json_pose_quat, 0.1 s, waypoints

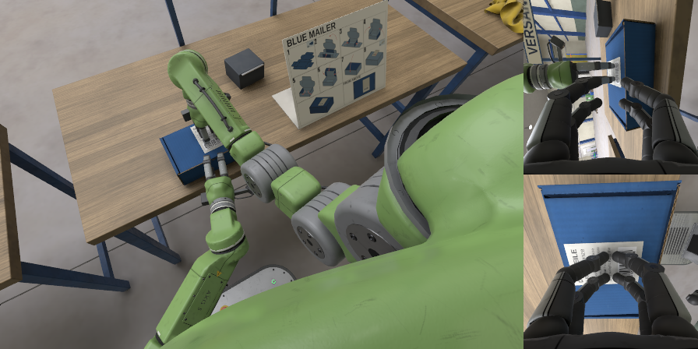R 590 -115 890, 1 0 -100, -100 -3 -1, 3, tips 18 -9 146, 18 10 146, -18 10 146, -18 -9 146. L 458 -88 927, 92 -25 -29, -28 7 -96, 26, tips 18 21 147, 18 -21 147, -18 -21 147, -18 21 146. Base. Camera 85 -30 1547, 40 -22 -89, -48 -88 0
{"right": {"position": [0.590, -0.115, 0.890], "rotation": [0.003, -0.717, 0.698, -0.004], "gripper": 0.003, "thumb": [0.018, -0.009, 0.146], "index": [0.018, 0.010, 0.146], "middle": [-0.018, 0.010, 0.146], "ring": [-0.018, -0.009, 0.146]}, "left": {"position": [0.458, -0.088, 0.927], "rotation": [0.361, -0.488, 0.638, -0.474], "gripper": 0.026, "thumb": [0.018, 0.021, 0.147], "index": [0.018, -0.021, 0.147], "middle": [-0.018, -0.021, 0.147], "ring": [-0.018, 0.021, 0.146]}, "base": [0.000, 0.000, 0.000]}

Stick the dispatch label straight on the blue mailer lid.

{"right": {"position": [0.579, -0.114, 0.900], "rotation": [0.000, -0.717, 0.698, -0.002], "gripper": 0.005, "thumb": [0.018, -0.011, 0.147], "index": [0.018, 0.011, 0.146], "ring": [-0.018, -0.011, 0.147]}, "left": {"position": [0.459, -0.089, 0.927], "rotation": [0.361, -0.487, 0.638, -0.476], "gripper": 0.027, "thumb": [0.018, 0.022, 0.147], "ring": [-0.018, 0.020, 0.146]}}
